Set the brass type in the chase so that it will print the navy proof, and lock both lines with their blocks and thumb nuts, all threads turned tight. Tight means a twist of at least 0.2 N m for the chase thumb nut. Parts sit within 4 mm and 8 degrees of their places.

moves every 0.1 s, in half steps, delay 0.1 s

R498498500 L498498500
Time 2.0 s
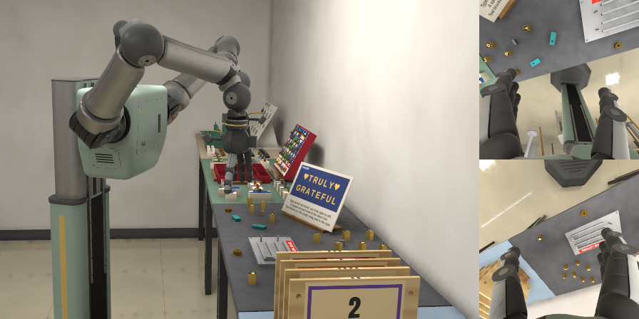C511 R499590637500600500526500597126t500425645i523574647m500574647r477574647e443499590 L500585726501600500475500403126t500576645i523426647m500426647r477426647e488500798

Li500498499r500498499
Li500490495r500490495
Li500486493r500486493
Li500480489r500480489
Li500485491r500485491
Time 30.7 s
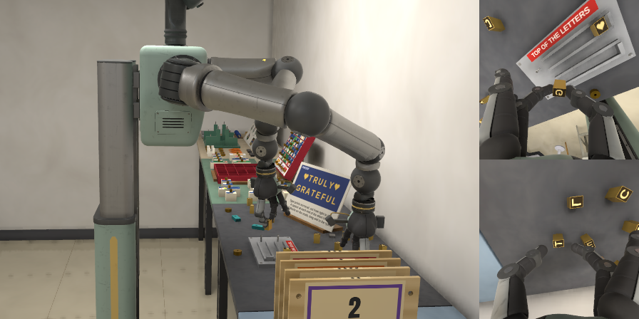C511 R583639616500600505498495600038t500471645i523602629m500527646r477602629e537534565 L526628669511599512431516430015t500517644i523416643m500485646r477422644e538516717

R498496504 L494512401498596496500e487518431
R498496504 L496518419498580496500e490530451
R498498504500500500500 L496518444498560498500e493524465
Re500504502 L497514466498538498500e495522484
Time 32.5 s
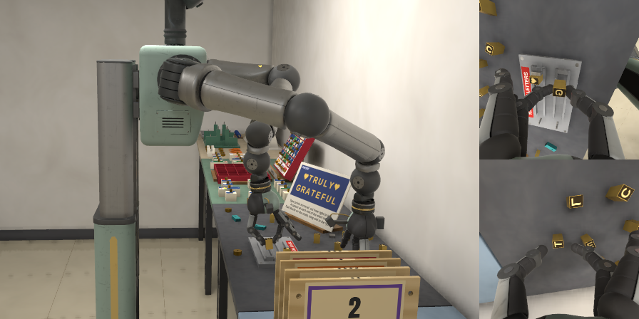C511 R583640616500600505497495600038t500472645i523602629m500527646r477602629e537534566 L526635648518598502402518489015t500517644i523416643m500485646r477422644e535523703

R498524502t500505500m500496500 L498520500e500532506
R498516502t500505500m500496500 L498512502e500518504
R498508502t500505500m500496500 L496506502500500498500
Rt500505500m500496500 L494504502
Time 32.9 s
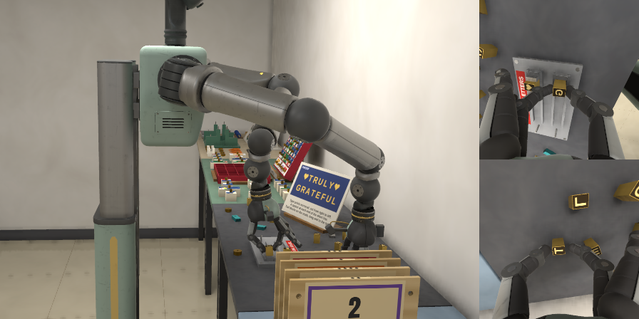C511 R583645616500600505497495600025t500478645i523602629m500521646r477602629e537537567 L526639648518598502402519489015t500517644i523416643m500485646r477422644e534530704

Rt500505500m500496500 L494504502
Rt500505500m500496500 L500506500497500508500
Rt500505500m500496500 L504506500497500516500
Rt500501500m500499500 L504506498497500516500
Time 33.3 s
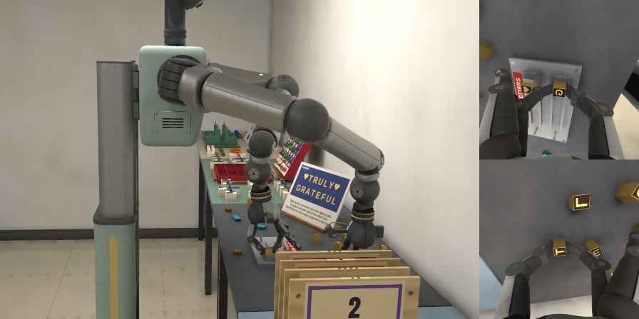C511 R583646616500600505497495600018t500483645i523602629m500518647r477602629e537538567 L526641648513599501401513489015t500517644i523416643m500485646r477422644e535531706

Rt500504498i500499501m500493498r500499501 L502504496499500510500
Rt500508497i500494505m500487495r500494505 L500500498500500506500
Rt500511495m500482493
R498498500i500494505r500494505 L498500498
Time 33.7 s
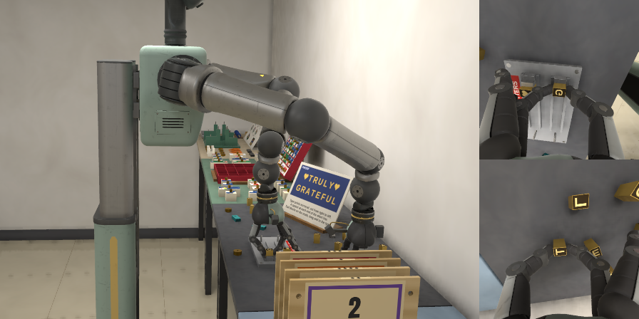C511 R583646616500600505497495600015t500484645i523600632m500517646r477600632e537537567 L527642647507600501401508489014t500517644i523416643m500485646r477422644e535532707

Rt500512495i500494505r500494505
Ri500493505m500483493r500493505 L498498502
Ri500493505r500493505
Ri500493504r500493504
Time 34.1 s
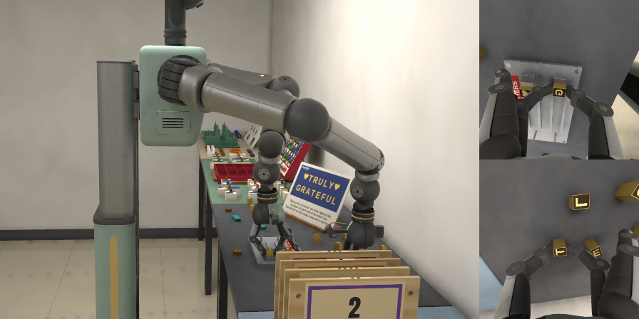C511 R583646616500600505497495600015t500484644i523591638m500516646r477591638e537538567 L527642648507600501401507489014t500517644i523416643m500485646r477422644e535532708

Ri500493504r500493504
Ri500494504r500494504 L498498502
Rt500511496i500494503r500494503
hold
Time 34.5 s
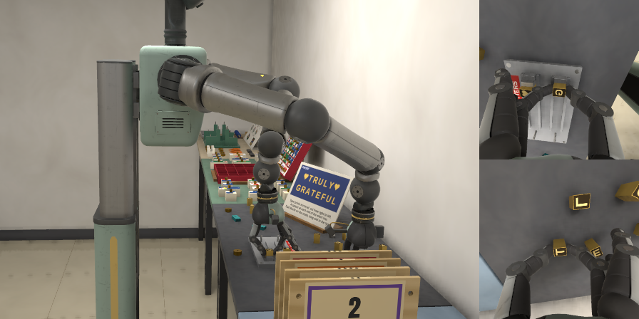C511 R583646616500600505497495600015t500484644i523584643m500516646r477584643e537538567 L527642648507600501401507489014t500517644i523416643m500485646r477422644e535532708

hold
R498494502i500497501r500497501 Lt500489496m500516493r500501501
R498484502 L498500500t500495498i500498499m500508497
R498470500 L496500498500498498500t500501500i500499500m500500501r500500499
